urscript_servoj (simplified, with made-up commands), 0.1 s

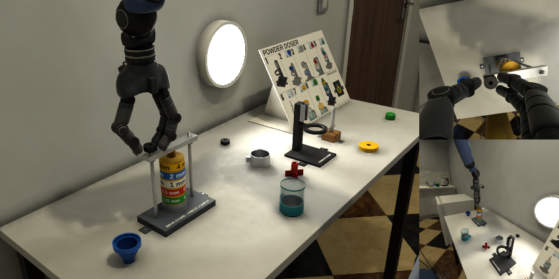R joints 133 1 -135 99 -41 36 -77, 744 91 210, 0 -1 -100, -10 -100 1, 31, tips 0 -27 176, 15 26 178, -15 26 178. Torso joints 620. Base. Camera -2 564 604, 69 -60 -41, -66 -75 -2
servoj([2.3243, 0.0120, -2.3504, 1.7350, -0.7241, 0.6257, -1.3507])
rq_move(203)
set_thumb([0.000, -0.027, 0.176])
set_index([0.015, 0.026, 0.178])
set_middle([-0.015, 0.026, 0.178])
set_torso([0.620])
set_base([0.000, 0.000, 0.0000])

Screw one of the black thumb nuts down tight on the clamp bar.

servoj([2.3680, -0.0245, -2.4193, 1.7478, -0.6136, 0.6456, -1.7628])
set_thumb([0.000, -0.028, 0.176])
set_torso([0.619])
set_base([0.000, 0.000, 0.0002])
